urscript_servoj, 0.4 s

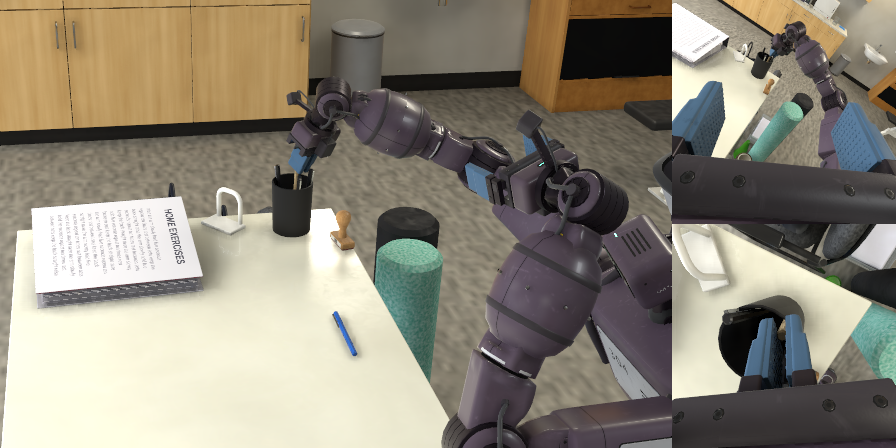R joints 22 97 28 73 -104 92 -136, 609 -743 138, 31 -28 -91, -82 -56 -10, 8. L joints 112 18 -4 123 62 -89 -131, 473 -66 421, 28 -96 -7, -91 -29 28, 94. Torso joints 128. Camera 1036 1093 950, -24 -86 -45, -97 25 4
servoj([0.3875, 1.6984, 0.4849, 1.2657, -1.8220, 1.6031, -2.3662]) # right
rq_move(233) # right
servoj([1.9632, 0.3088, -0.0670, 2.1417, 1.0819, -1.5516, -2.2857]) # left
rq_move(0) # left
set_torso([0.128])

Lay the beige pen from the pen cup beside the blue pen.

servoj([0.4292, 1.7712, 0.4336, 1.2160, -1.7599, 1.6112, -2.3805]) # right
rq_move(255) # right
